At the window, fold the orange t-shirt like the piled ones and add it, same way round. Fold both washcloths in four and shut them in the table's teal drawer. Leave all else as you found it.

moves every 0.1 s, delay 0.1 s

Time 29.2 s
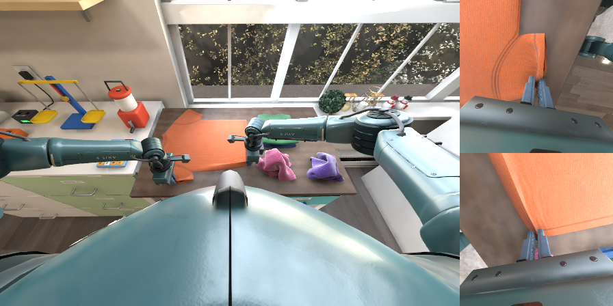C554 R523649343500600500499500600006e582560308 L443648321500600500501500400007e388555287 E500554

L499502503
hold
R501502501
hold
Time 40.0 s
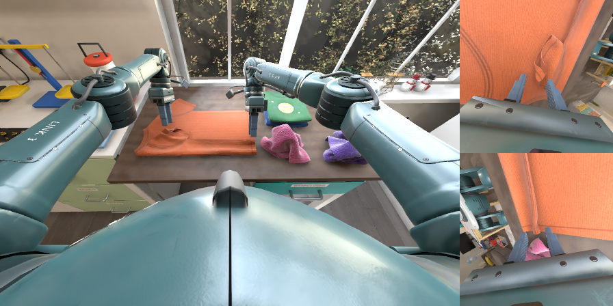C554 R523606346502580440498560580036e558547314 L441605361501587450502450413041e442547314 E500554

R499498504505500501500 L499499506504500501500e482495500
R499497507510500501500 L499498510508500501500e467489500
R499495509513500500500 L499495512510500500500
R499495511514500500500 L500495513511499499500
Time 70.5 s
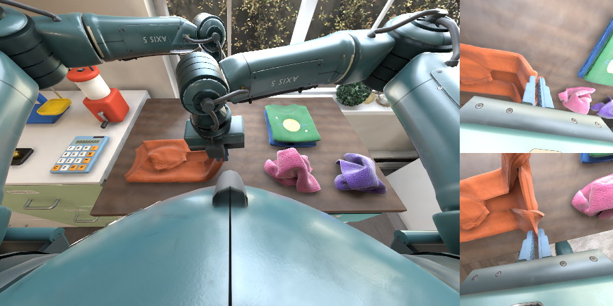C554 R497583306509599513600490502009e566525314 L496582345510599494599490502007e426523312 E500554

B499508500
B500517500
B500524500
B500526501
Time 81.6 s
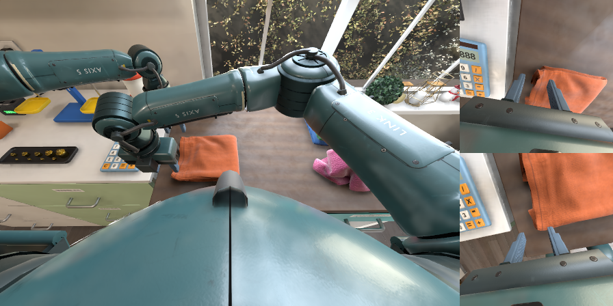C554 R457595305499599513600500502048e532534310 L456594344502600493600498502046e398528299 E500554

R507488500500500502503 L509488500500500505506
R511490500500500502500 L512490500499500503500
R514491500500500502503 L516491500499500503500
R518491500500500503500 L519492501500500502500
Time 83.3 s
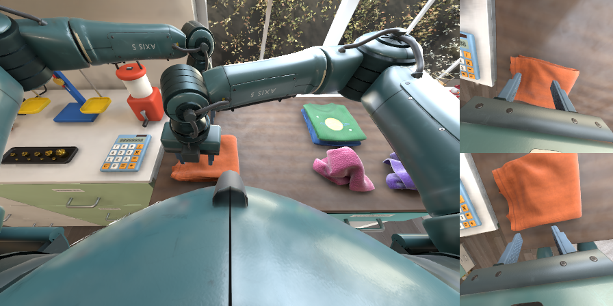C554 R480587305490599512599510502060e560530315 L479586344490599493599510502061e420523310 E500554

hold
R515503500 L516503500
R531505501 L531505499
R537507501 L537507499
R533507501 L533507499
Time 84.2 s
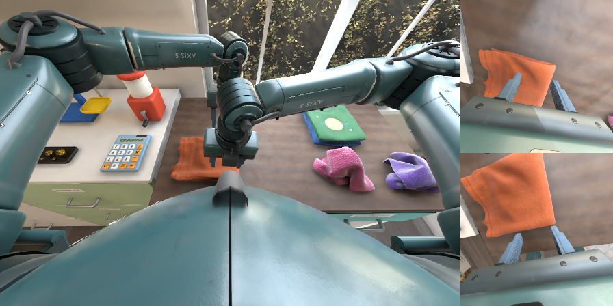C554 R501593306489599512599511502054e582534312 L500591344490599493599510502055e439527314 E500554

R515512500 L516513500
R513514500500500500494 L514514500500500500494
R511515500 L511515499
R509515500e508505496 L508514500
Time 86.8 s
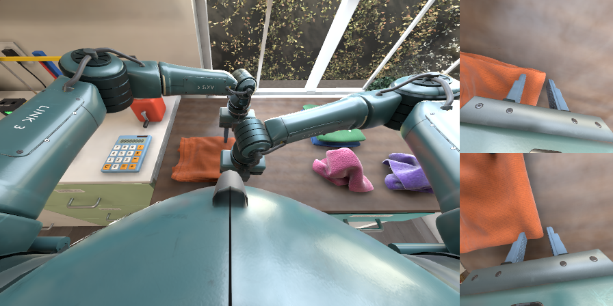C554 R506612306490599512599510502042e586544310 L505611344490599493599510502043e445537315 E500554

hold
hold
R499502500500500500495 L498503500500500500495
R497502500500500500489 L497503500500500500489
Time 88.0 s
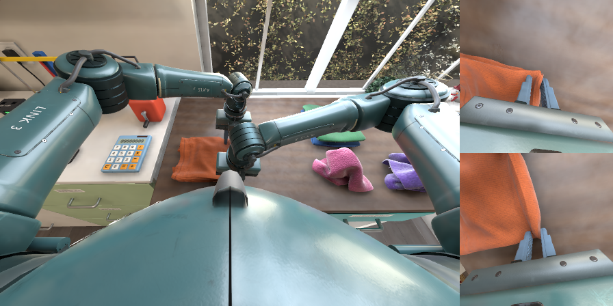C554 R503613306490599513599510502017e583545311 L502612344490599493599510502018e442537315 E500554

R498502500 L497504500
R498503500 L497504500
hold
R499502500499500500496 L498504500500500500494
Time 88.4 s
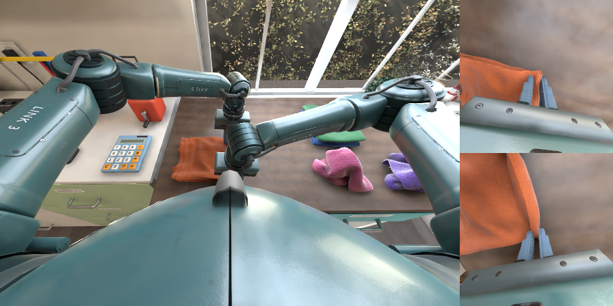C554 R502613307489599513599510502012e582546311 L501612344490599493599510502014e442537315 E500554

hold
hold
hold
L499505500500500500495
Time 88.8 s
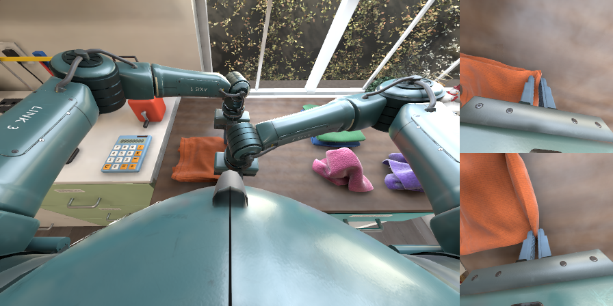C554 R502613307489599513599511502008e582546311 L501612344490599493599510502011e442537315 E500554

hold
hold
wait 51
R498497500 L499500500
R496492499499500501500 L499494500500500501500
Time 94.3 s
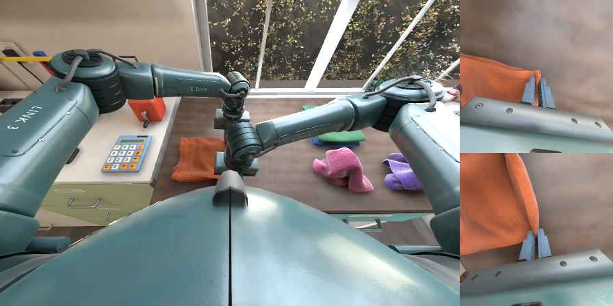C554 R502613307489599513599511502008e582546311 L501611344490599493599510502009e442537315 E500554

R496487499 L498489500500500502500
R496485500500500501500 L497486500
R494482500 L495482500
R491479500 L491479500
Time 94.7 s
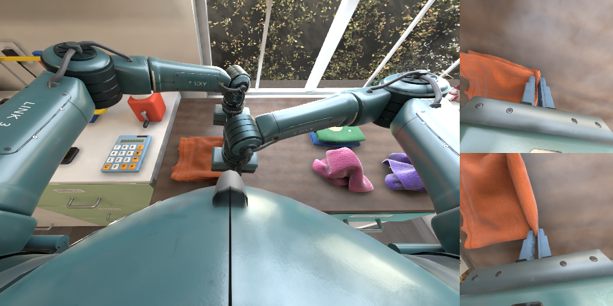C554 R500606306488598513599512502008e581542312 L499605344488599493599512502008e440533315 E500554

R487476500 L487476500
R484474500 L484473500
R482472499 L482472500
R482471499 L482471500
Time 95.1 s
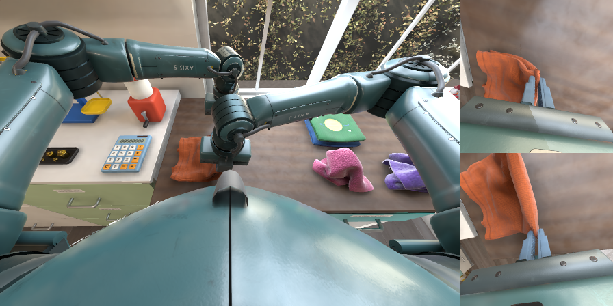C554 R495596306488598513599512502008e577539313 L494595343488599493599512502008e435528314 E500554

R483471500 L483471500
R485471500 L485471500
R487472500 L488472500
R489472500500500499500 L489472500499500499500
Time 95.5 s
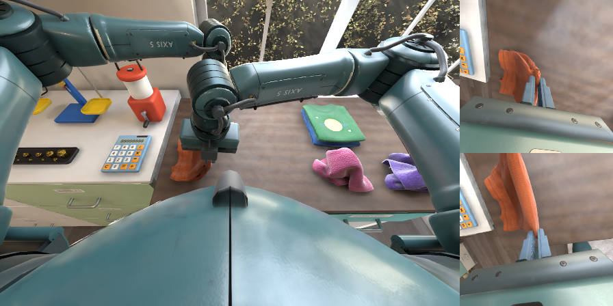C554 R487582306488598513599512502008e568530315 L486581343488599493599512502008e427520311 E500554

R490472500500500498500 L490472500499500498500
R490473500500500497500 L490472500500500497500
R491473500500500496500 L491472500500500497500
R492473500500500496500 L492474500500500496500
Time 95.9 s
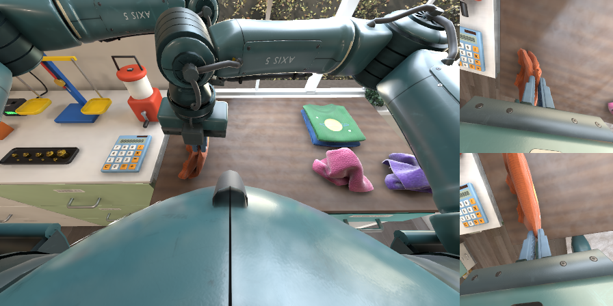C554 R483570306492599513600507502008e561523314 L482569343492599493600508502008e421516309 E500554

R494473500500500497500 L494474501500500496500
R497474500500500497500 L497475500500500497500
R501475500500500497500 L501475500500500498500
R504477499500500497500e499482495 L504476500500500498500
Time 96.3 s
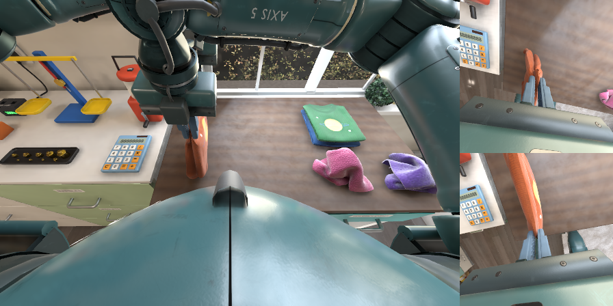C554 R481560306497599512600503502008e557517313 L480559343497600493600503502008e419513307 E500554

R508478500e505478493 L509477501500500498500
R510479500500500498500e509477492 L510479501500500498500
R508487500e506484494 L508488500
L503496500
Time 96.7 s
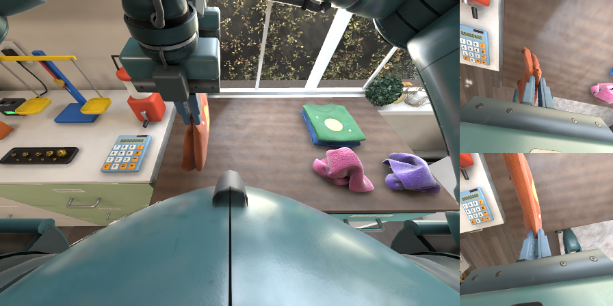C554 R485550306500599513600500502008e559507310 L484549343500600493600500502008e422508306 E500554

hold
hold
hold
hold
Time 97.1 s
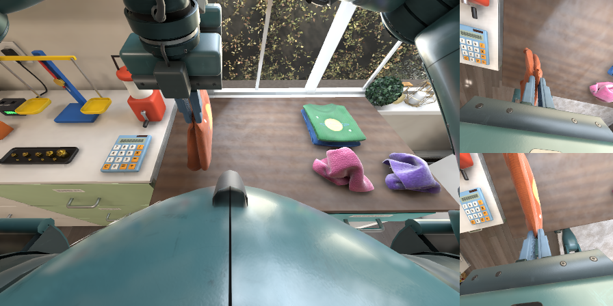C554 R485550306500599513600500502008e559506310 L484549343500600493600500502008e422508306 E500554

hold
hold
hold
hold
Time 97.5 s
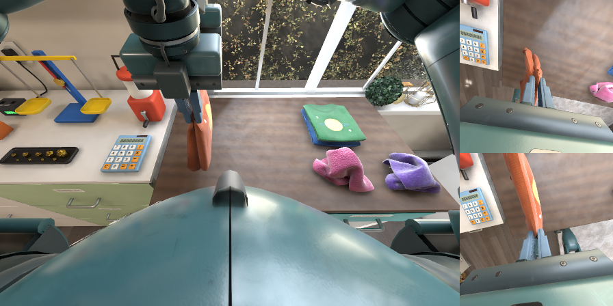C554 R485550306500599513600500502008e559506310 L484549343500600493600500502008e422508306 E500554

hold
hold
hold
hold
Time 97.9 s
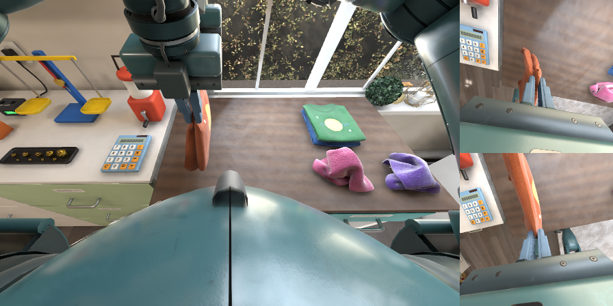C554 R485550306500599513600500502008e559506310 L484549343500600493600500502008e422508306 E500554

hold
hold
hold
hold
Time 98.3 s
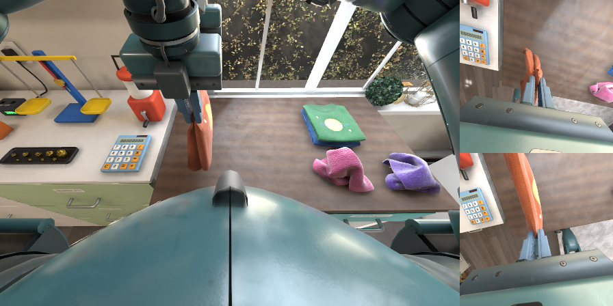C554 R485550306500599513600500502008e559506310 L484549343500600493600500502008e422508306 E500554

hold
hold
hold
hold
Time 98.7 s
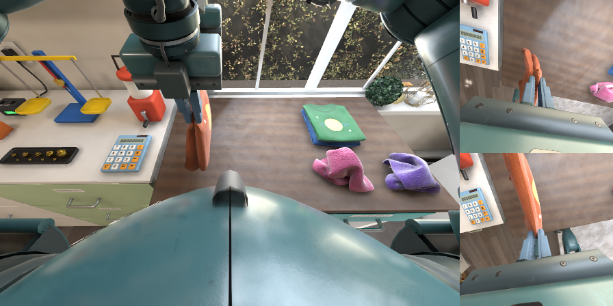C554 R485550306500599513600500502008e559506310 L484549343500600493600500502008e422508306 E500554

hold
hold
hold
hold
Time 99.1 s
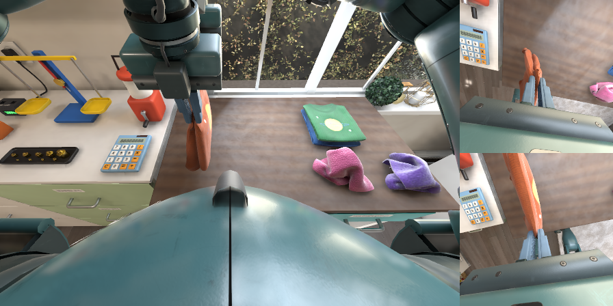C554 R485550306500599513600500502008e559506310 L484549343500600493600500502008e422508306 E500554

hold
hold
hold
hold
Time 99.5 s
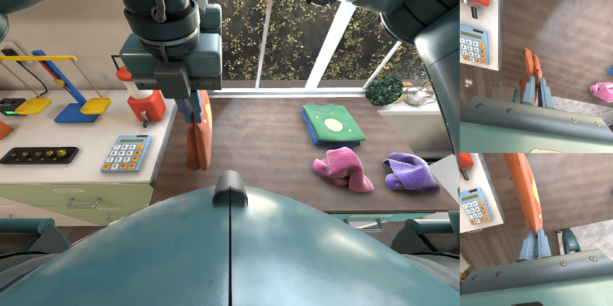C554 R485550306500599513600500502008e559506310 L484549343500600493600500502008e422508306 E500554

hold
R506498502500494500500 L499497502500494500500
R512496505501489500500 L498495505500489500500
R515495508501487499500 L498495507501487499500
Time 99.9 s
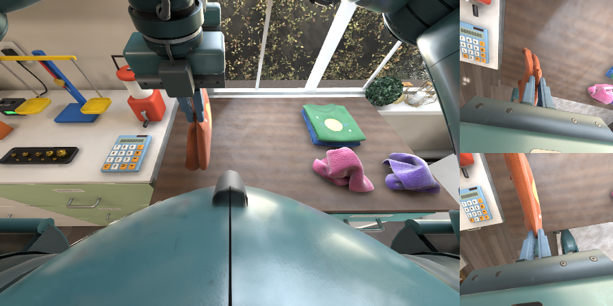C554 R487549307499599513600500510008e562507310 L484548344501600493599500510008e422508306 E500554

R515495510500487499500 L498496507501487499500
R515496512500486498500e517498498 L497496508500486498500e499495498
R515496513500486498500e517492495 L498496509500486498500
R514496514501486498500e515495496 L497495509501486498500
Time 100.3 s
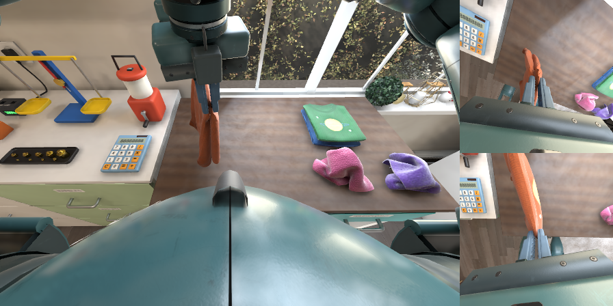C554 R494548312498599513595498530008e569506309 L483547348505600494595497530008e422506306 E500554

R514496515501487498500 L497496509501486498500
R515496517501487498500 L498496510501486498500
R515496518501486498500 L499497511501486498500
R514497519501486498500 L499497511502486498500
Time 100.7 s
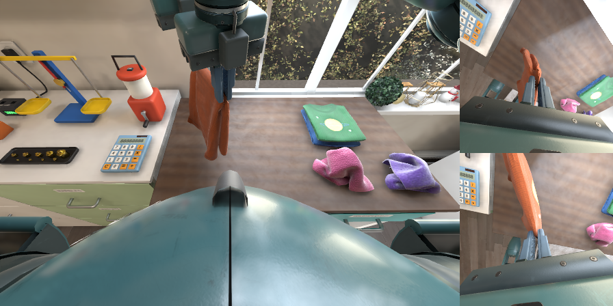C554 R500546319498599514587495549007e575508309 L482545352509600496587494549008e421506305 E500554

R514498521502486498500 L498498511502486498500
R514498523502485498500e512496495 L498498512502486498500
R514498525502484497500e511492494 L499498513502485498500
R514497528503484497500 L500498515503484498500
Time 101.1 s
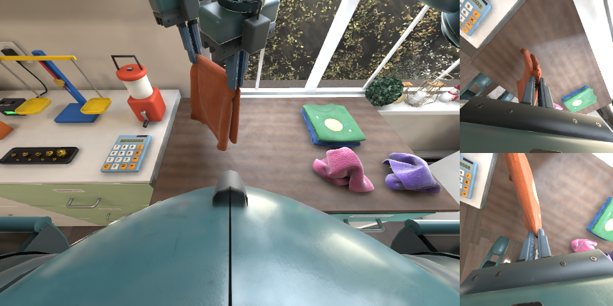C554 R506545329499599516574490567007e580507307 L481544357512599501574490567008e421505305 E500554

R515498532504484497500 L500498517504483497500
R515499535504484497500 L500498519504483497500
R514498537505483497500 L500498520504483497500
R512498538505483497500 L501499520505484497500
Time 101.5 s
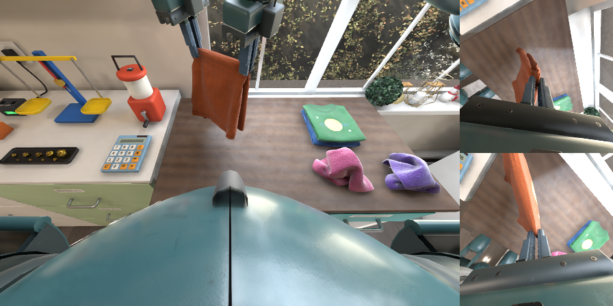C554 R511544342499598520558485580007e582509307 L481543364515598509557484581008e422505305 E500554

R512498539505484497500 L502499521505484497500
R510499538506485497500 L502499521505485498500
R509499537506486498500 L502499520505486498500
R508499535506487498500 L501499519506487498500
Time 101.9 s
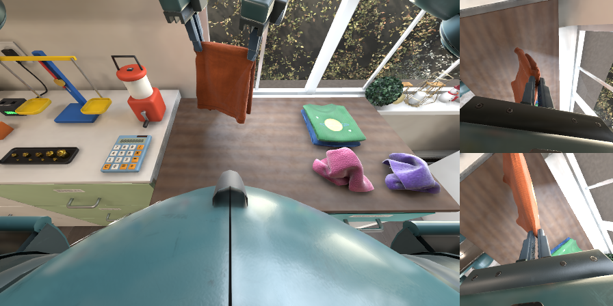C554 R516544358497596526537476590007e582511308 L482543373515597519536476590008e425505306 E500554

R506499534506488498500 L501499519506488499500
R504500531505489499500 L501500517505489499500
R504500529505490499500 L501500517505490499500
R504499528506491499500 L501500516505491499500
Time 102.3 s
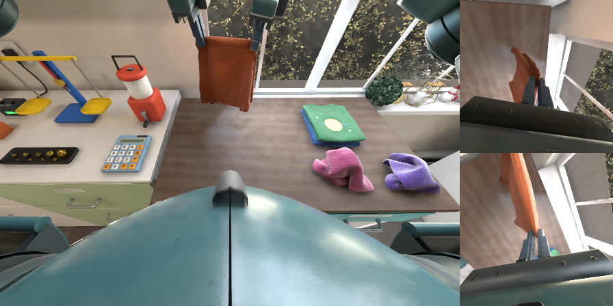C554 R519544373494594532520469593007e580513309 L482543380513595529520469593008e428505307 E500554

R503500527506492499500 L501500516505492499500
R502500526505492499500 L502500516505492499500
R502500525505492500500 L501500516505492500500
R502499524505493500500 L501499515505493500500
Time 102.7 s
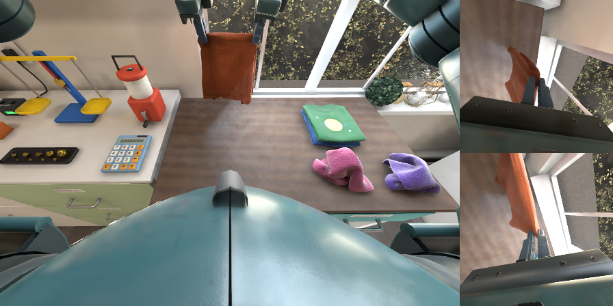C554 R520544386490592539506461592007e575514311 L483543388510592538506461592008e433505308 E500554

R502499523505494500500 L501499515505494500500
R501499523505495500500 L500500515505495500500
R500500521505496500500 L500500514505496500500
R500500512 L500500509503497500500
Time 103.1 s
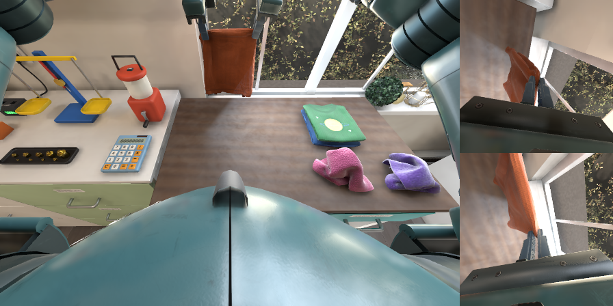C554 R521544395486589544499455589007e571516312 L483543395506589545499455589008e437506309 E500554

R500500504502499500500
hold
hold
hold
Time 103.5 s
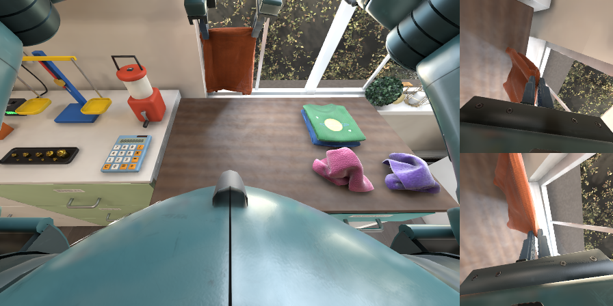C554 R521544396486588546498454589007e571516312 L483543396506589546498454589008e438507309 E500554

hold
L500499500
hold
L500499500
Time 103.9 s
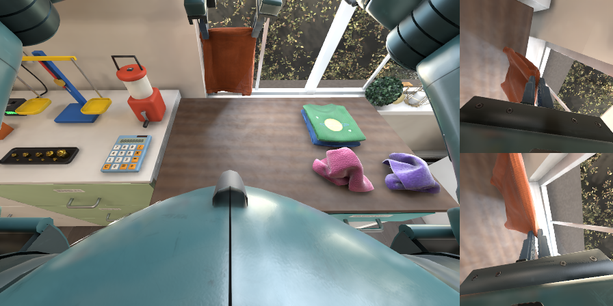C554 R521544396486588546498454589007e571516312 L483543396506589546498454589008e438507309 E500554

hold
hold
hold
hold
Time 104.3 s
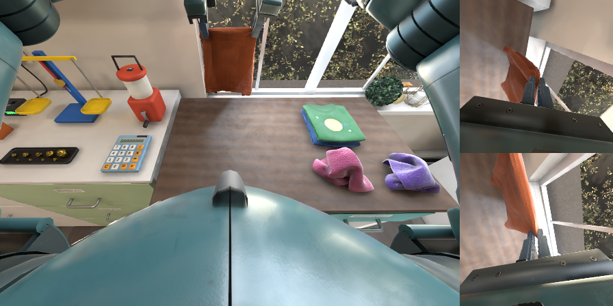C554 R521544396486588546498454589007e571516312 L483542396506589546498454589008e438506309 E500554

B500498500
B500494500
B499491500
B499488500
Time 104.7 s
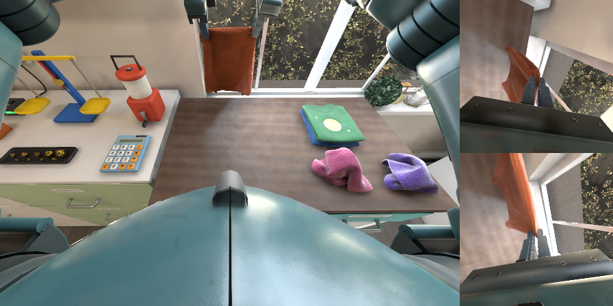C554 R521544396486588546498454589007e571516312 L483542396506589546498454589008e438506309 E500554

B499486500
B499483500
B499480500
B499478500
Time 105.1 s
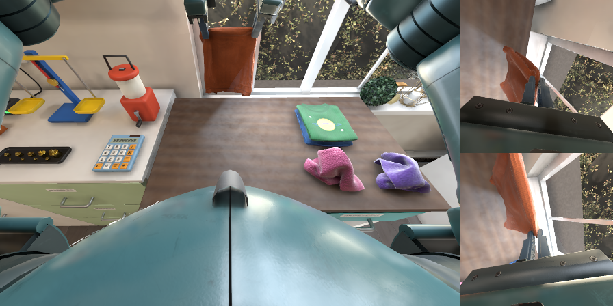C554 R521544396486588546498454589007e571516312 L483542396506589546498454589008e438507309 E500554

B498475500
B498473500
B498471500
B498469500
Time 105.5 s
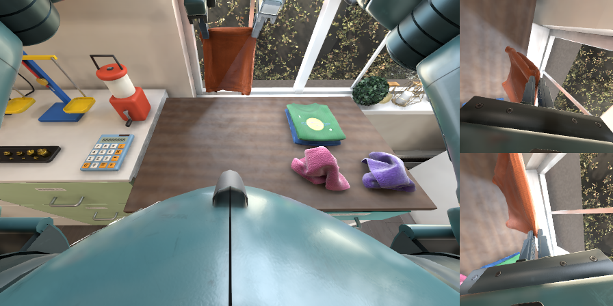C554 R521544396486588546498454589007e571516312 L483542396506589546498454589008e438507309 E500554

B498467500
B498465500
B498464500
B497463500
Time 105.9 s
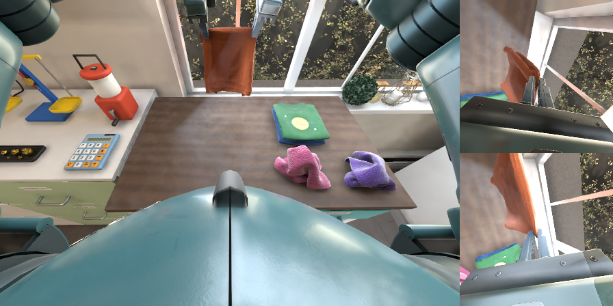C554 R521544396486588546498454589007e569516312 L483542396506589546498454589008e436507309 E500554

B497462500
B497461500
B498461500
B498461500
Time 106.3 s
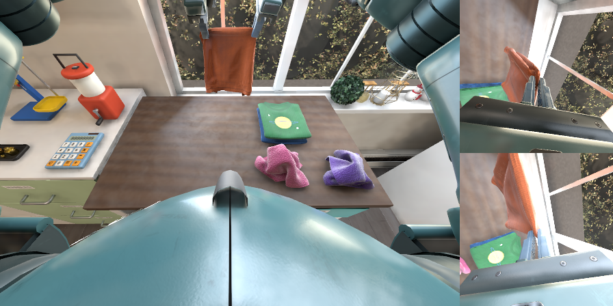C554 R521544396486588546498454589007e568516312 L483542396506589546498454589008e436507309 E500554

B497460500
B497460500
B497461500
B498462500
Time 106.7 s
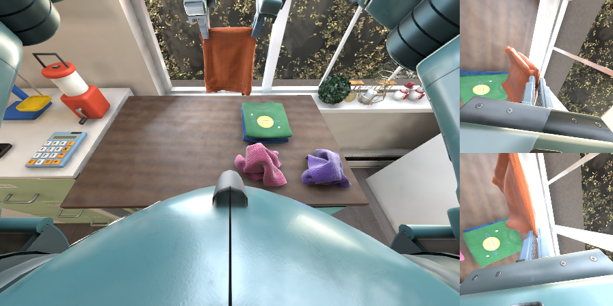C554 R521543396486588546498454589007e568516312 L483542396506589546498454589008e436507309 E500554

B498462500
B498463500
B497465500
B498466500
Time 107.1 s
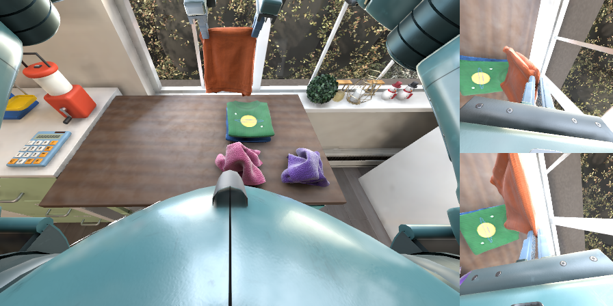C554 R521544396486588546498454589007e570516312 L483542396506589546498454589008e438506309 E500554

B498468500
B498470500
B498472500
B498474500
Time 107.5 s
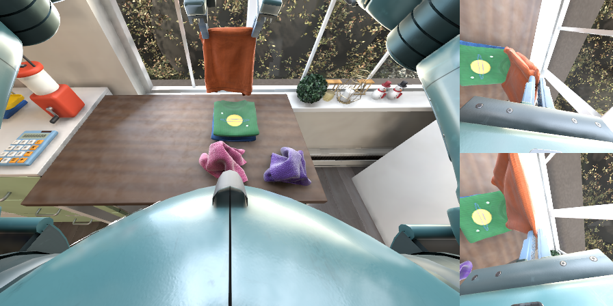C554 R521544396486588546498454589007e571516312 L483542396506589546498454589008e438507309 E500554

B498476500
B499479500
B499482500
L499500500 B499485500
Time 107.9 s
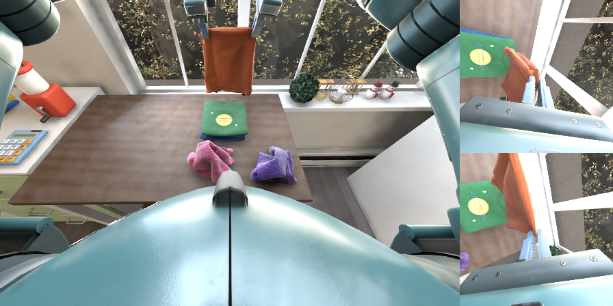C554 R521544396486588546498454589007e570516312 L483542396506589546498454589008e438507309 E500554

B499487500
B499490500
B500493500
B500496500
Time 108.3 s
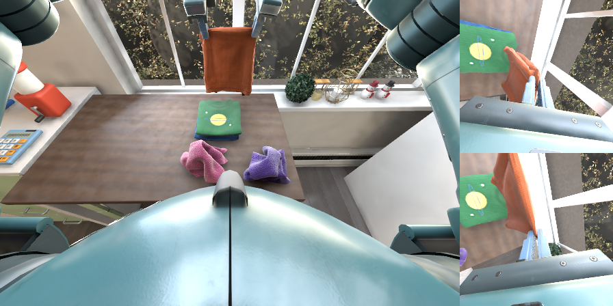C554 R521544396486588546498454589007e571516312 L483542395506589546498454589008e438506309 E500554

hold
hold
hold
hold
